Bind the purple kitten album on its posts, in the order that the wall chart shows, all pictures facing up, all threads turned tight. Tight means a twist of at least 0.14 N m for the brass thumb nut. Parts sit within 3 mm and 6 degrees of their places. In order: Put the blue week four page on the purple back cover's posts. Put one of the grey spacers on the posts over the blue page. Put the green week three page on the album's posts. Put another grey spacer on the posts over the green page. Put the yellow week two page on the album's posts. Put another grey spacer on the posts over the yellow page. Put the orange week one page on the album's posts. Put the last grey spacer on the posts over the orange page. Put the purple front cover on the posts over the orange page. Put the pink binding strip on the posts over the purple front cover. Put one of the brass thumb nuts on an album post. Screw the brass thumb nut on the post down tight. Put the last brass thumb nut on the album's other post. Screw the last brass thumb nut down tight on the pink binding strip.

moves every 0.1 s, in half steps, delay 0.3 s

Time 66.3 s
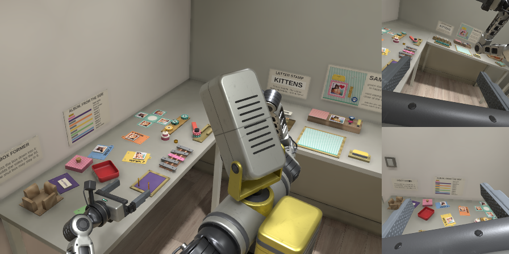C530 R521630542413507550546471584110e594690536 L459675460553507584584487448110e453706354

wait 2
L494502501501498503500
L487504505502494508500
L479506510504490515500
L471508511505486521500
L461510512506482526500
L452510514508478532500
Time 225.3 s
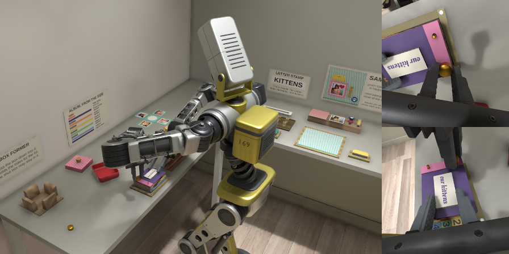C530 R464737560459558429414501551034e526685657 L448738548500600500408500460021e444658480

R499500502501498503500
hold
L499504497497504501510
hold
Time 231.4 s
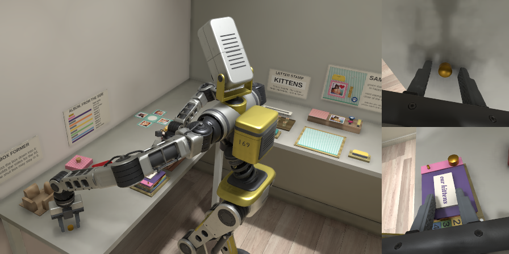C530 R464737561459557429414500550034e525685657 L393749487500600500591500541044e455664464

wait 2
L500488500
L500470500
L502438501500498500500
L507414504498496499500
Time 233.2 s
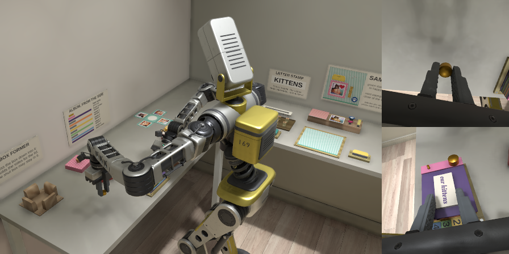C530 R464737561459557429414500550034e525685657 L425728516500600499555501583020e463664457

Re502502501 L571514570501462498500e458484541
L568528563501464498500e455484549
L547526544500474500500
L528518526500484500500
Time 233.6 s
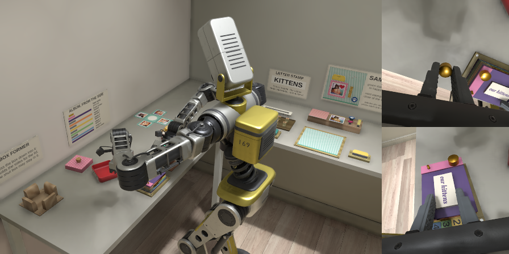C530 R464737561459557429414500550034e525685657 L439728530500600500532500595020e458663461

L511508512
hold
hold
hold
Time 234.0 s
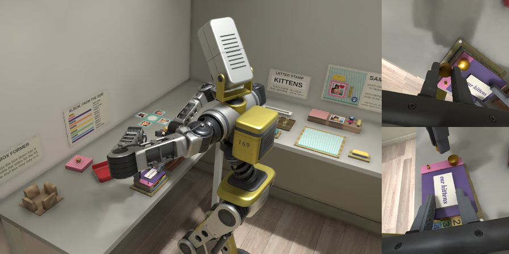C530 R464737561459557429414500550034e525685657 L450733540500600500513500599020e450661470

hold
L507500500
L519502501
L534504499
L543506500
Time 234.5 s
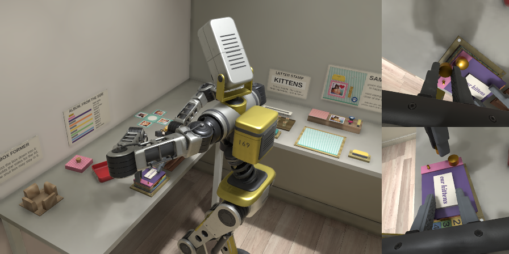C530 R464737561459557429414500550034e525685657 L451734540500600500512500599020e450661471

L536504500
L521504502
L509506501
L503510499
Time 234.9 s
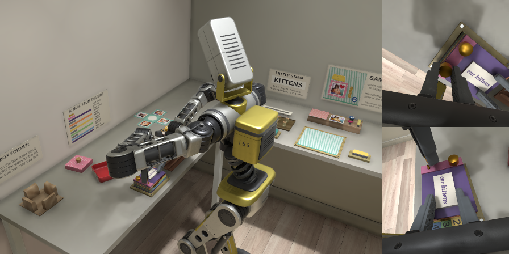C530 R464737561459557429414500550034e525685657 L458734541500600500512500599020e449661471

L500512500
L500512500
hold
hold
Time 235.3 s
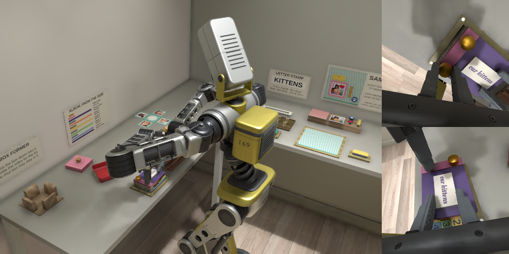C530 R464737561459557429414500550034e525685657 L460736541500600500512500599020e449662472

hold
L498500499502516501500
L498500499502538501500
L500500500500566500500e499492502
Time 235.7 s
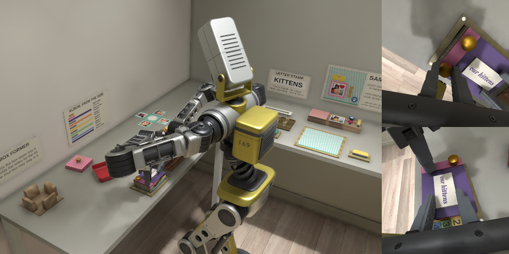C530 R464737561459557429414500550034e525685657 L460737541500600500512500599020e448662472

L500500500500590500500
L500500500500600500500
L500500500500600500500
L500500500500602500500
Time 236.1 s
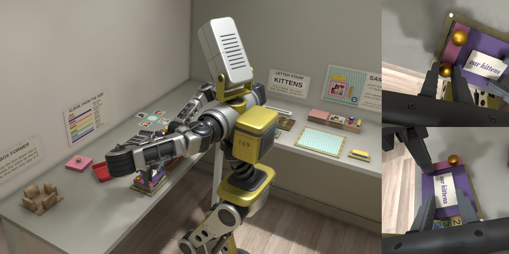C530 R464737560459557429414500550034e525685657 L460737541500600500547500588020e448661472

L500500500500602500500e499494502
L500500500500602500500
L500500500501602498500
L500500500501602498500
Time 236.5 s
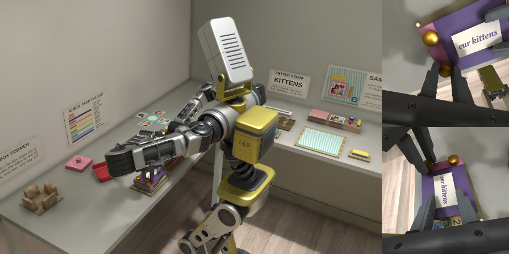C530 R464737561459557429414500550034e525685657 L460737541500600500598500522020e448661473

L500500500500602500500
L500500500500602500500
L500500500500602500500
L500500500500602500500
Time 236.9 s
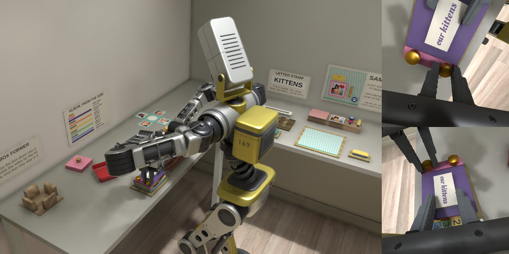C530 R464737561459557429414500550034e525685657 L460737541500600500585500448020e448661473

L500500500500602500500
L500500500500602500500e499494504
L500500500500602500500
L500500500500602500500
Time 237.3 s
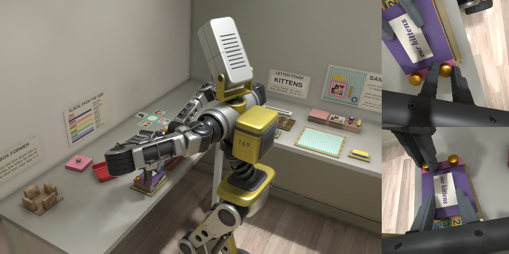C530 R464737561459557429414500550034e525685657 L460737541500600500534500406020e448661473

L500500500500602500500
L500500500500602500500
L500500500500602500500
L500500500500602500500
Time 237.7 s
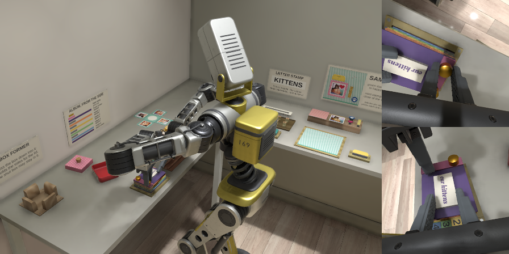C530 R464737561459557429414500550034e525685657 L460737541499600500459500409020e448660473

L500500500500598500500
L498500499501582498500
L498498499501560498500
L498498499500532500500
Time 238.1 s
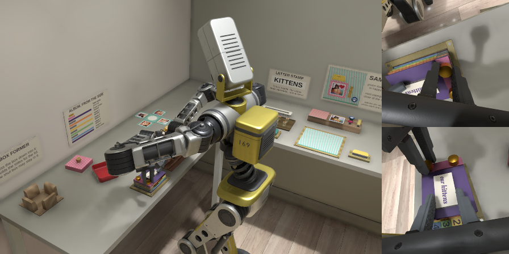C530 R464737561459557429414500550034e525685657 L460737541499600500407499463020e448660473

hold
hold
L500500500500484500509
L500500500500462500500
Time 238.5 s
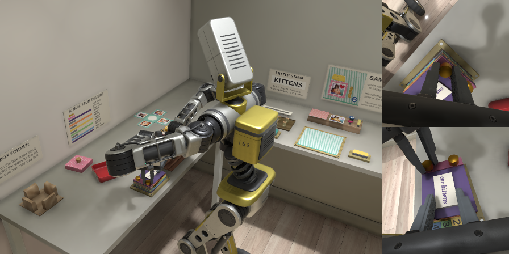C530 R464737560459557429414500551034e525685657 L460737541500600500400500499020e448661473

L500500500500430500500
L500500500500404500500
L500500500498394499500e498498503
L500500500498390499500
